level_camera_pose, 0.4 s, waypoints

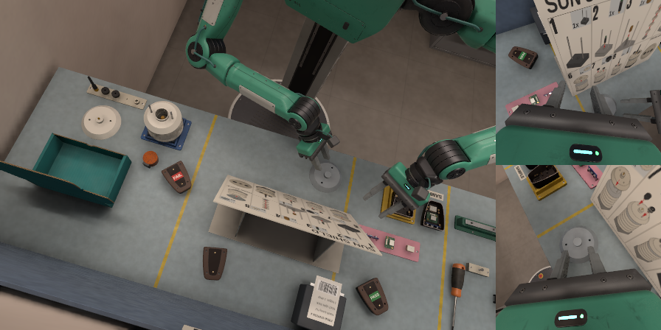R 337 949 340, 48 79 -37, -61 0 -79, 38. L 432 827 178, -45 82 -35, -63 -1 78, 50. Base. Camera 1030, 10 94 32, 99 -11 0
R584737335548579463439500421038 L608707294455582465437499578050 B500500500

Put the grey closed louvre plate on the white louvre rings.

R585738335549579463439501421038 L608707295455582465437499578050
